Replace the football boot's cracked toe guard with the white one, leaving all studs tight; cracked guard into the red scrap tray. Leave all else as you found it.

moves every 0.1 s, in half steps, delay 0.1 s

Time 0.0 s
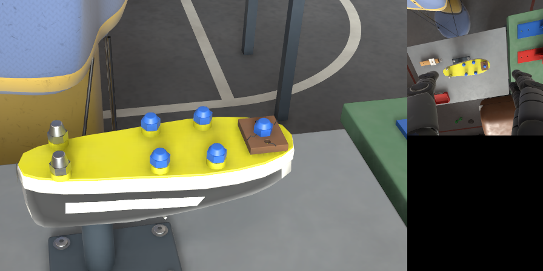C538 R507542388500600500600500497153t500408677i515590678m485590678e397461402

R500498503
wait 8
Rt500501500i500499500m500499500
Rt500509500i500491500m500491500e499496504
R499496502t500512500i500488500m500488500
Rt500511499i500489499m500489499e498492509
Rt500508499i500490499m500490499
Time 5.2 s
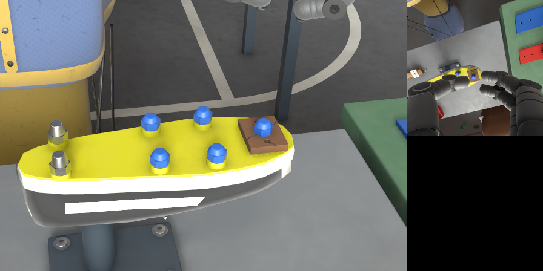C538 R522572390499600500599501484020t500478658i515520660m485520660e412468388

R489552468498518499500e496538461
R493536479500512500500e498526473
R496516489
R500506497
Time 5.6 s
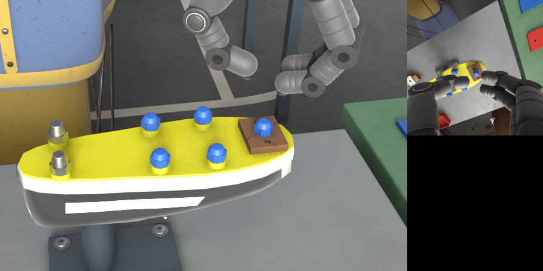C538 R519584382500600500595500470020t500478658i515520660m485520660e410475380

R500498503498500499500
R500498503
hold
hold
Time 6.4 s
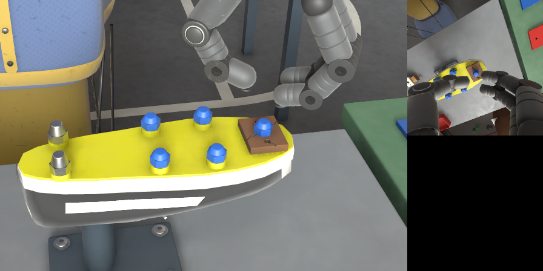C538 R519587382500600500595500469020t500478658i515520660m485520660e410476379

R503542505
R500530503
R499518502
R499508504
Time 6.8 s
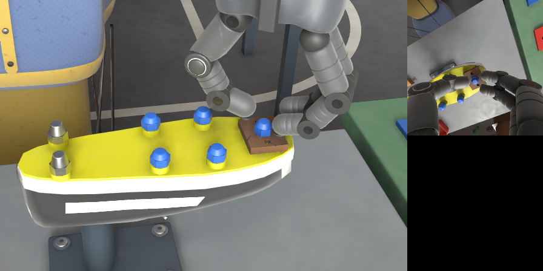C538 R520595382500600500595500469020t500478658i515520660m485520660e413481375

R500504503
hold
hold
hold
hold
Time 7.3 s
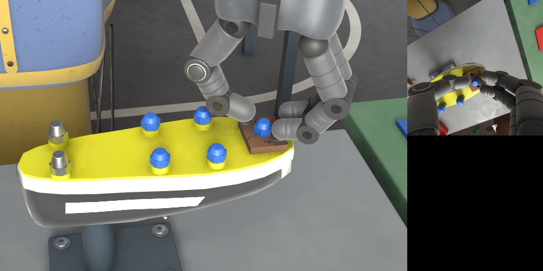C538 R520596382500600500595500469020t500478658i515520660m485520660e413482375

hold
R499500504
R501500506t500505500i500496500m500496500
R502500504t500506500i500495500m500495500
hold
Rt500504500i500495500m500495500
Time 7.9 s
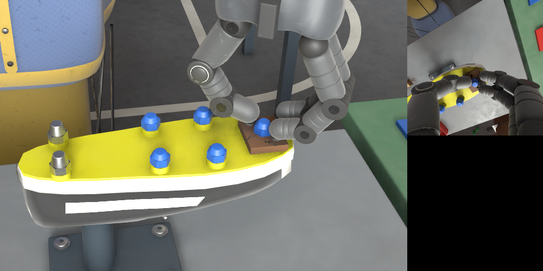C538 R520597382500600500595500469012t500482658i515517660m485517660e413483375

R500498503500498500500t500498500i500495500m500495500
Ri500495500m500500501
Ri500495500m500500499
Ri500495500
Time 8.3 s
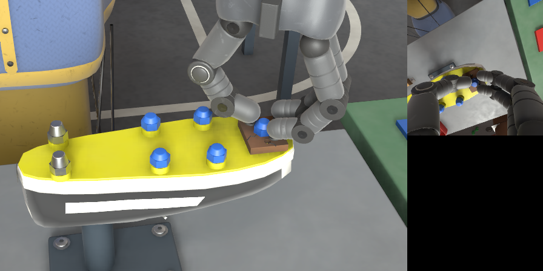C538 R520597382500600500595500470009t500481659i515511660m485515660e413483375

Rt500504499i500498499m500497499
Rm500496499
Rt500505498i500499499m500495499
Rt500504498m500494498
Rt500505498i500498499
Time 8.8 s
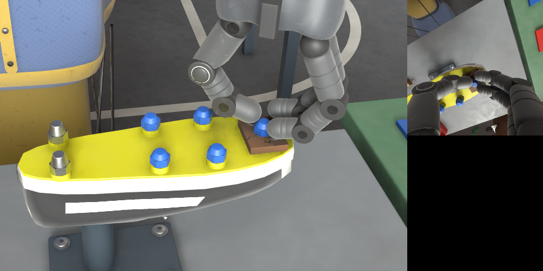C538 R520596382500600500595500470006t500483658i515508659m485515661e413483375

Ri500498499m500493497
Rt500506497i500498499m500492497
R499500502500490500500t500507497i500498499e502494507
R499500502500476500500t500507496i500498499m500491496
R498500503500462500500
R498500503500450500500
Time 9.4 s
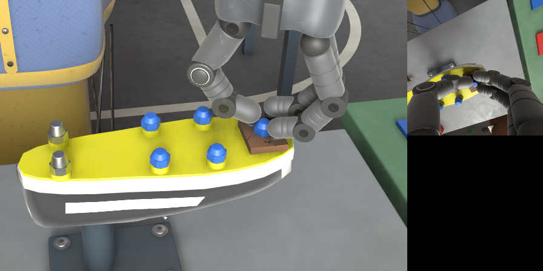C538 R520596383500600500598500481004t500484659i515505658m485515661e413480377

R498500503500436500500t500508495i500498499m500489495e502478520
R496500502500424500500
R496500502500410500500
R494500501500398500500t500510495m500488495e503466535
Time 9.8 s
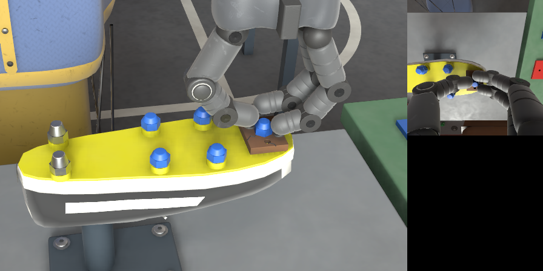C538 R520596383500600500598500522003t500484659i515504657m485515661e413476380

R496500499499394502500i500498499m500487494
R496500499499396502500t500511494
R497500500500394500500e504468539
R497500500500394500500t500512493i500498499m500486493
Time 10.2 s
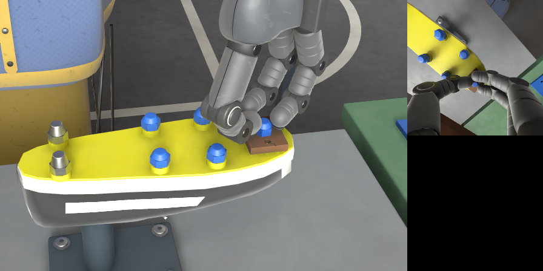C538 R519596382500600500548500588002t500484659i515502656m485515661e413467390

R498500499500398500500e510470542
R498500499500408500500t500513492i500497499m500485492
R498502499500414500500
R499500502500416500500e506496512
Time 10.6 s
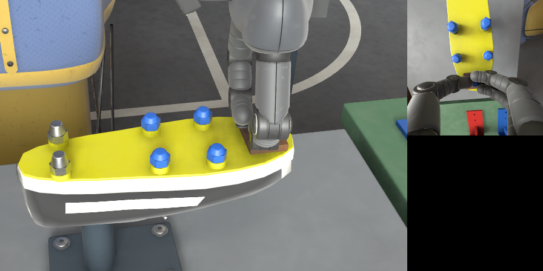C538 R518596381500600500479500598001t500484659i515500655m485515661e415461398

R499500502500416500500t500514491m500483491e506500505
R500502500500416500500e504504495
R499500502500418500500t500515491i500498499e503508490
R500500503500418500500e503508492
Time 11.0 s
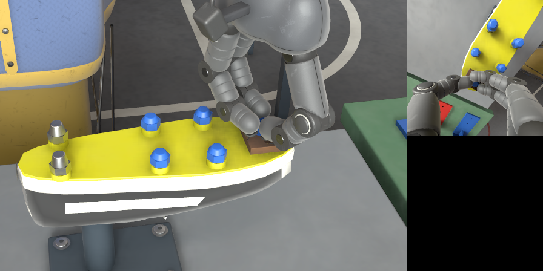C538 R519596380500600500432500573000t500484659i515499655m485515661e415461399

R500502503500416500500t500516490i500498498m500482490e504508495
R500502503500416500500e505506497
R500502503500416500500t500517489i500497498e503510490
R500502503500416500500e503510487
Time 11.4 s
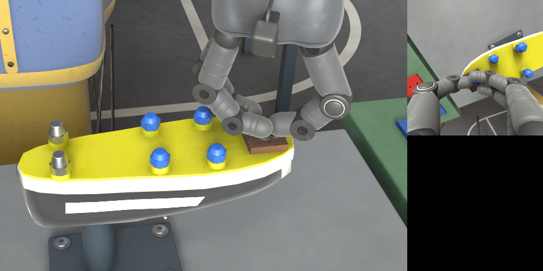C538 R520596379500600500402500521000t500484659i515498655m485515661e416462399

R500500503500416500500t500518489m500480489e503508490
R500500503500418500500e504504495
R499502504500418500500e502504497
R499502504498416499500t500519488i500496497m500479488e500510490
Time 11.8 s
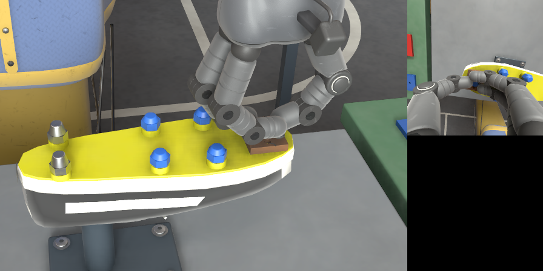C538 R521596380500600500411500455000t500485659i515498655m485515662e417462398

R499502504500416500500e500508490
R499502504500416500500e502510488
R499502504500418500500t500520487i500495497m500478487e502504497
R498502503500418500500e499506494
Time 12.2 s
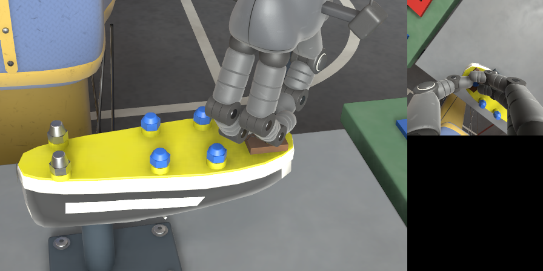C538 R521596380500600500453500412000t500485659i515498655m485515662e417463397

R498502503500422500500t500521486i500495496m500477486e499506492
R498502503500432500500t500518488i500496496m500480488e498510486
R499502502500454500500t500508496i500498499m500491496
R497502500500476500500t500499500i500501500m500500501
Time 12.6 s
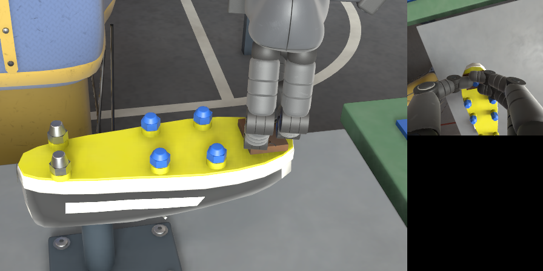C538 R522596381500600500499500400000t500485659i515498655m485516662e417464397

Rt500498500i500502500m500502500
R497502500500498500500t500497500i500503500m500504500
Rt500496500i500505500m500505500
Rt500491500i500517502m500508499
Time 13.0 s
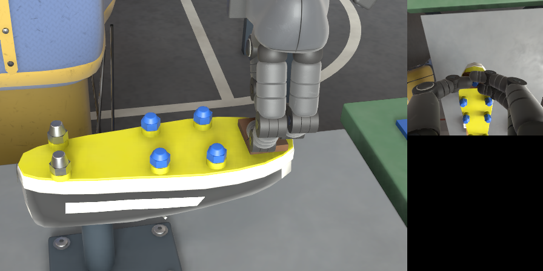C538 R521596381500600500510500401003t500483659i515499655m485517662e417463397

Rt500491500i500518504m500503499
Rt500497500i500515504
Rt500502500i500508503
hold
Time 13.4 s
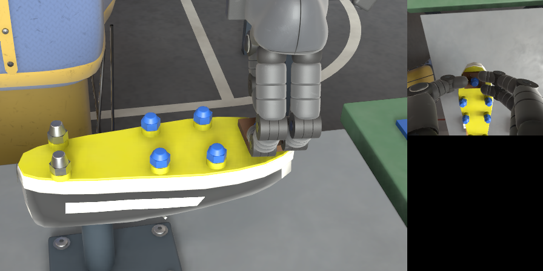C538 R521596381500600500510500401023t500474659i515516658m485522661e417463397

R500498503500502500500i500502501m500499499
R499498502500524500500
R499498502500552500500
R498498503500578500500
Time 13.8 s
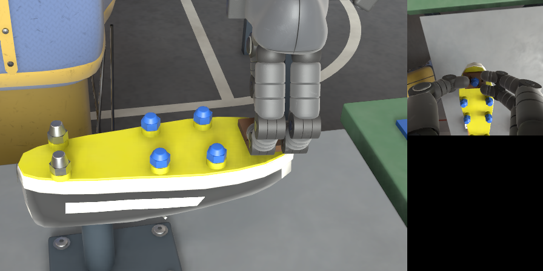C538 R521596381500600500503500400021t500477659i515520660m485521660e417464396

R493498505498596499500
R493498505498604499500
R498498503500606500500
R502498501500606500500
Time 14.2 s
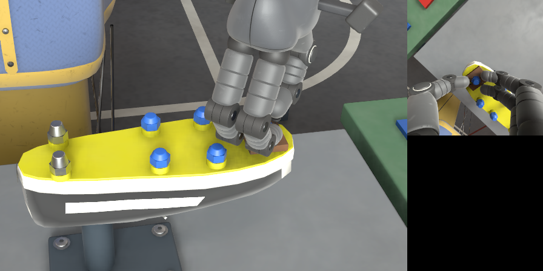C538 R520596381501600500441500419021t500477659i515520660m485521660e414470387

R502498501499606502500
R502500501499606502500
R500500503500604500500
R499498502500602500500
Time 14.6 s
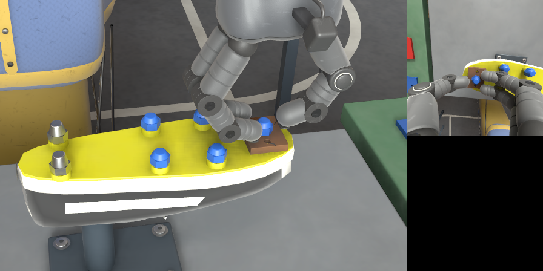C538 R520596381500600500401500484021t500477659i515520660m485521660e413479378

R499498502500602500500e501534473
R499500502500602500500
R500498503500602500500
R500500500500602500500
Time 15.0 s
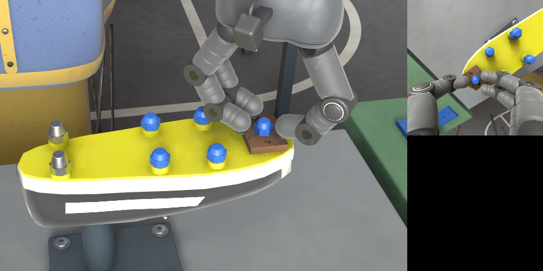C538 R520597381501600500417501556021t500477659i515520660m485521660e413486372

R500498500500602500500
R499498502500602500500e505532481
R498498503502600501500
R499498504502594501500
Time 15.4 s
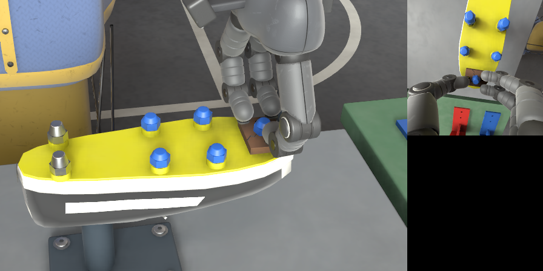C538 R520597381501600500487500599021t500477659i515520660m485521660e413496365

R499500502499590502500e505518491
R500500503499590502500e502490507
R499498504500594500500
R499496504500598500500e499510494
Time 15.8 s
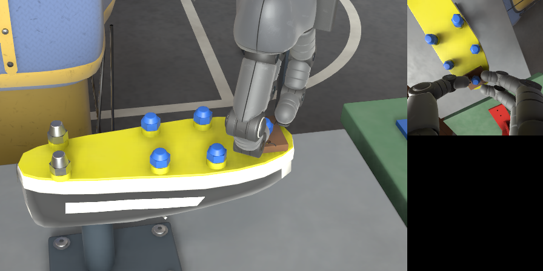C538 R520597381500600500545500589021t500477659i515520660m485521660e413497365

R499500502500596500500e500496503
R499498502500590500500e500496503
R499498504500588500500
R499500502500586500500e498502499
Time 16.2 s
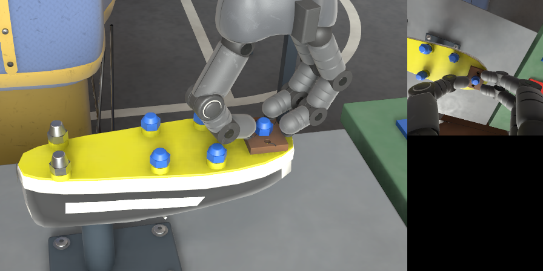C538 R520597381500600500595500533021t500477659i515520660m485521660e413498364

R499498502500586500500e498492503
R499496504500580500500e497480510
R499500504500572500500t500501499i500499500e495462522
R498498503500552500500t500505500i500495500m500495500e496456527
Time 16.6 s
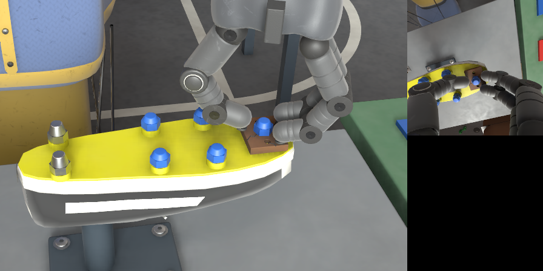C538 R519597381500600500598500479021t500478659i515520660m485521660e413495366

R499498504500528500500e495470519
Rt500504500i500495500m500495500
Rt500504500i500495500m500495500
R500498500498500499500i500495500m500495500
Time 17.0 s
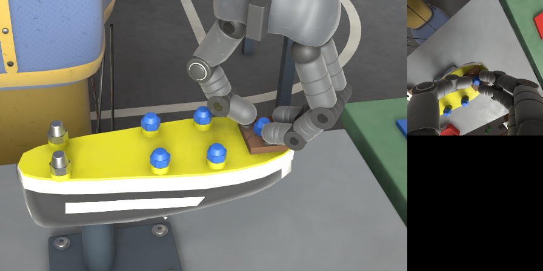C538 R519597381500600500589500455011t500483659i515515660m485516660e413488370

Rt500503500i500495500m500495500
R499498504500500500500t500499500i500495500m500495500
R500498503500482500500i500495500m500495500
R499498502500454500500t500501499i500499499m500500499e498484512
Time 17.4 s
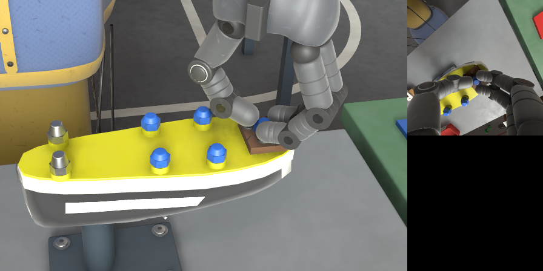C538 R519597381500600500590500456004t500484659i515511661m485511660e412488371

R499500502500428500500t500504498i500499498m500499498
R497500500500408500500t500506497i500497497m500498498e500470523
R497498500500400500500
R500498500500398500500e504466531
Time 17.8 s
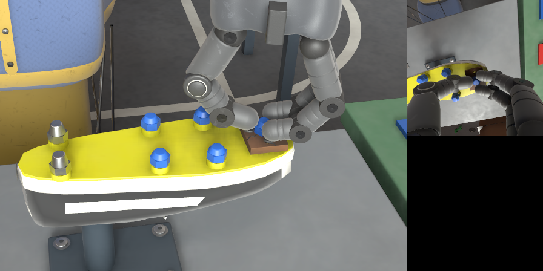C538 R519597381500600500599500510003t500485658i515511660m485511659e412481375

R500498500500398500500i500495498m500496499
R502498501500396500500e507464536
R502498501500394500500
R502500501500392500500
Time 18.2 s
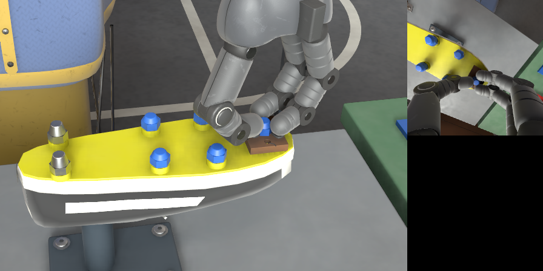C538 R519597381500600500572500569003t500485658i515511660m485510660e413475381

R502500501500394500500e510466542
R502500501500394500500
R503500502498394499500
R503500502498398499500e512472543
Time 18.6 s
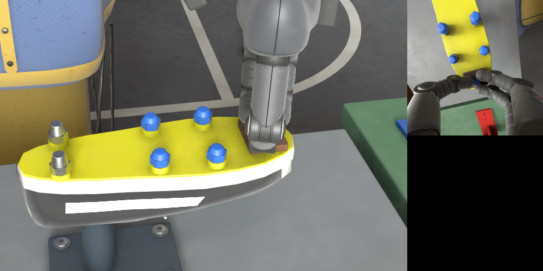C538 R520597381500600500492500600003t500485658i515510660m485510660e415466392

R503500502500406500500e511480534
R503500502500414500500e506494512
R502500504500416500500e503502500
R502500504500416500500e502504497
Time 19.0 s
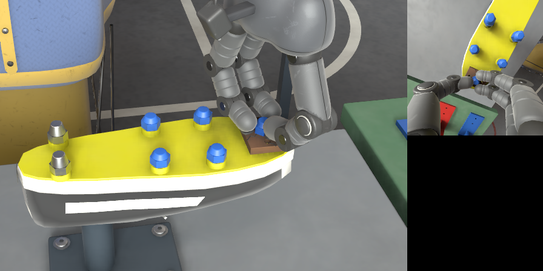C538 R520597381500600500431500572003t500485658i515510660m485510660e416463397

R502500504500416500500e503502500
R502500504500416500500e501502498
R502500504498416499500e500508490
R501500506500418500500e501504496
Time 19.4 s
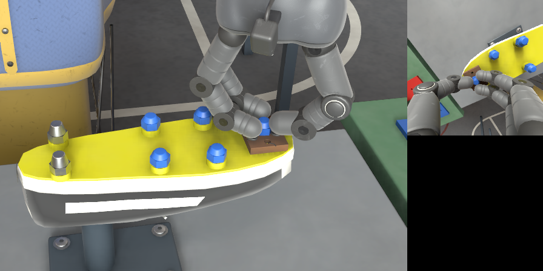C538 R520597381500600500402500519003t500485658i515511660m485510660e417463397

R501500506500418500500e502506494
R501500506500416500500e503500500
R501500506500416500500e499504494
R501500506500416500500e502502501
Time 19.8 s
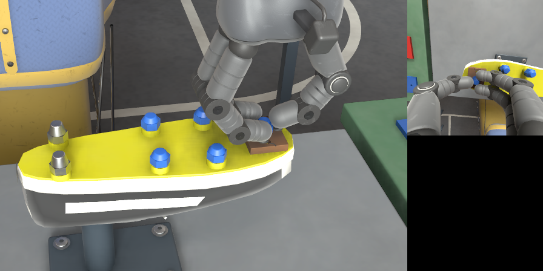C538 R520597381500600500406500466003t500485658i515511660m485510660e417463397

R501500506500416500500e499504494
R499500504500416500500t500504499i500494497e500500500
R499500504500416500500e499504494
R499500504500416500500e500500500
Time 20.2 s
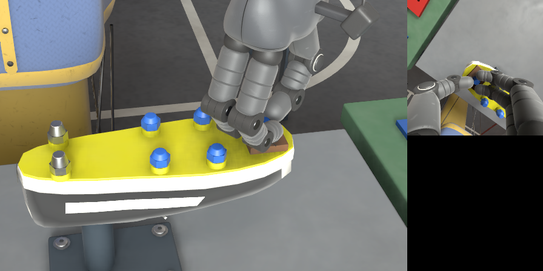C538 R520597381500600500443500418003t500485658i515511660m485510660e417462398

R499500504500422500500e499504494
R499500504500430500500i500495497m500496498e499504494
R499500504500448500500t500502499i500497498m500498499
R499500504500472500500t500499500i500500499m500500499
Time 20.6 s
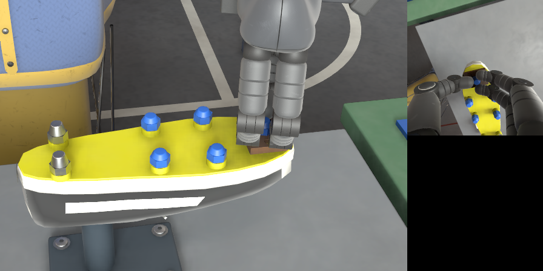C538 R520596382500600500497500400003t500486658i515511661m485510660e416462398

R500500503500490500500t500498500i500502500m500502500
R500500503t500496500i500503500m500503500
Rt500495500i500504500m500504500
Rt500493500i500509500m500510501
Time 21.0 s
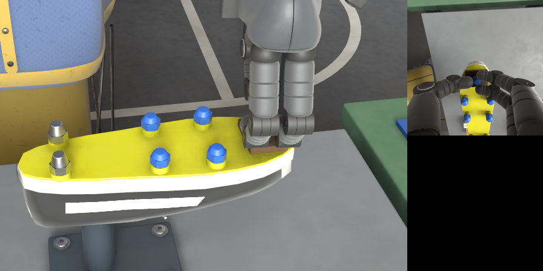C538 R520597382500600500510500401007t500483658i515513661m485512660e417462399

Rt500496500i500507499m500510500
Ri500505500m500507500
Rm500502500
Rm500499500
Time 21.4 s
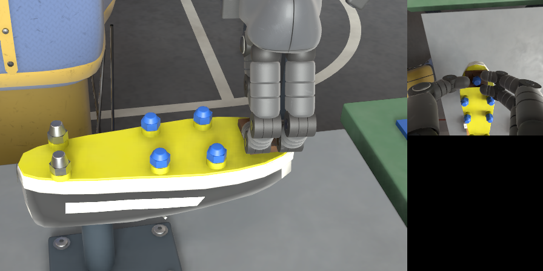C538 R520597382500600500510500401021t500478658i515521660m485522660e417462399

hold
R499498502500518500500
R500498500500546500500
R501498498500574500500
R501498498500594500500
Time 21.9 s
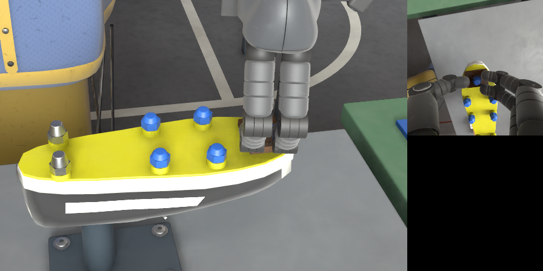C538 R520597382500600500488500401020t500478658i515521660m485520660e416465395

R500498500500604500500
R500498503500608500500
R500498503499608502500
R502498501499608502500
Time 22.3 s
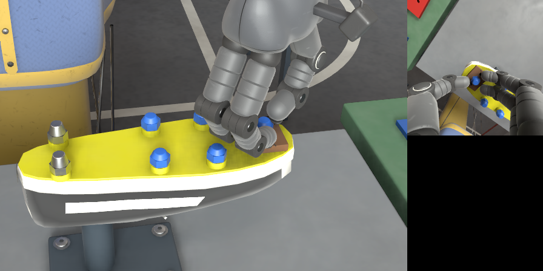C538 R520597381500600501429501430020t500478658i515521660m485520660e414471386

R502498501499606502500
R499498502500604500500e499536466
R499498502500604500500
R499498502500604500500
